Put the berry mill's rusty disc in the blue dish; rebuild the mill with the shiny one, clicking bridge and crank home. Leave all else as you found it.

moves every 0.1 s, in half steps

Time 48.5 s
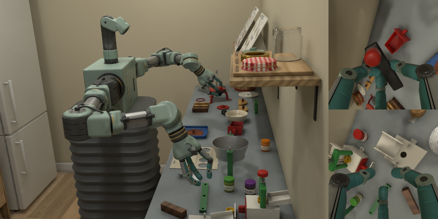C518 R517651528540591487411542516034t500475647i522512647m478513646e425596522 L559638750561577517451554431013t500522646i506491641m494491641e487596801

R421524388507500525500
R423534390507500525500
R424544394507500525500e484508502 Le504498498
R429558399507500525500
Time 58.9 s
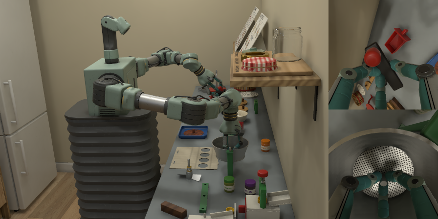C518 R558676636499600499401499514008t500489646i511506646m489507646e515609581 L559638750561577516451554431013t500522646i506491641m494491641e487595801

Rt500497500i503501500m498501500
R498500498t500496500i503502500m497502500
Rt500491500i507504500m493504500
Rt500493500i506503500m494503500
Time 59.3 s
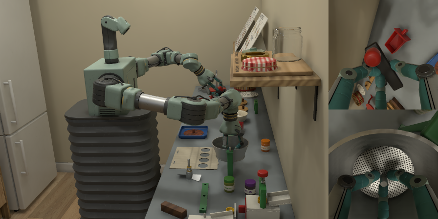C518 R558676636499600499401499514018t500483646i515509646m485509646e515609581 L559638750561577516451554431013t500522646i506491641m494491641e487595801

hold
Rt500498500
hold
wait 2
R496484498
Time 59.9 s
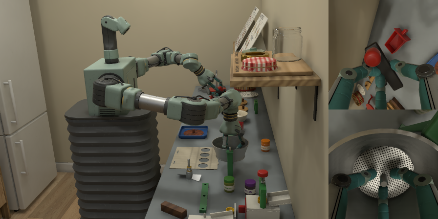C518 R558676636499600499401499514028t500478646i519511646m481511646e515609581 L559638750561577516451554431013t500522646i506491641m494491641e487595801

R496468498
R498438498
R494416499500500498500
R481404496503500488500
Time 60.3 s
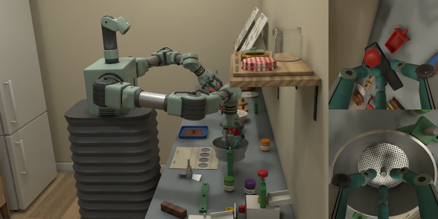C518 R558666636500600499401500514028t500478646i519511646m481511646e515604581 L559638750561577516451554431013t500522646i506491641m494491641e487595801

R461408490503500475500
R428430482506500465500
R399452479508498459500
R377476475508498459500
